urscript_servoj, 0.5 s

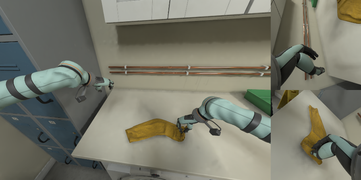R joints 71 58 -57 103 112 -78 5, 494 -131 37, -5 -15 -99, 28 95 -15, 0, tips 15 37 103, 19 47 106, 7 46 105. L joints 73 94 -44 123 90 -67 19, 524 297 225, 47 34 -81, -67 74 -8, 39, tips 12 -13 105, 18 -65 105, 3 -65 106. Torso joints 214. Base. Head 15 24. Camera 167 24 481, 81 23 -54, 25 -97 -4
servoj([1.2432, 1.0183, -0.9950, 1.7988, 1.9598, -1.3654, 0.0866]) # right
rq_move(255) # right
set_thumb([0.015, 0.037, 0.103]) # right
set_index([0.019, 0.047, 0.106]) # right
set_middle([0.007, 0.046, 0.105]) # right
servoj([1.2674, 1.6436, -0.7698, 2.1449, 1.5744, -1.1633, 0.3235]) # left
rq_move(132) # left
set_thumb([0.012, -0.013, 0.105]) # left
set_index([0.018, -0.065, 0.105]) # left
set_middle([0.003, -0.065, 0.106]) # left
set_torso([0.214])
set_base([0.000, 0.000, 0.0000])
set_head([0.2602, 0.4192])

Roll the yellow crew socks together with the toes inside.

servoj([1.4393, 0.9129, -1.1570, 1.7013, 2.0347, -1.6075, 0.2747]) # right
set_thumb([0.018, 0.068, 0.083]) # right
set_index([0.015, 0.021, 0.092]) # right
set_middle([0.004, 0.033, 0.098]) # right
rq_move(131) # left
set_thumb([0.013, -0.013, 0.105]) # left
set_index([0.018, -0.064, 0.105]) # left
set_middle([0.003, -0.065, 0.105]) # left
set_base([0.000, 0.000, 0.0002])
set_head([0.2603, 0.4206])
